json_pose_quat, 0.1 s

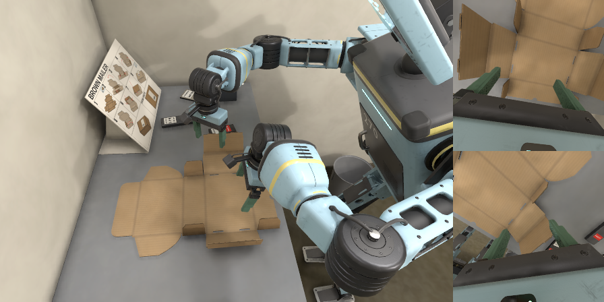R 590 -121 159, -2 1 -100, 81 -59 -2, 82. L 506 80 145, 28 -3 -96, 0 -100 3, 110. Base. Camera 591 559 801, -6 -69 -72, -100 8 0
{"right": {"position": [0.590, -0.121, 0.159], "rotation": [0.011, -0.892, -0.452, 0.005], "gripper": 0.082}, "left": {"position": [0.506, 0.080, 0.145], "rotation": [0.016, 0.990, 0.004, 0.140], "gripper": 0.110}, "base": [0.000, 0.000, 0.000]}

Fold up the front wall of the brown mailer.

{"right": {"position": [0.604, -0.116, 0.157], "rotation": [0.001, -0.825, -0.565, 0.002]}, "left": {"position": [0.496, 0.051, 0.122], "rotation": [0.010, 0.985, 0.002, 0.175]}}
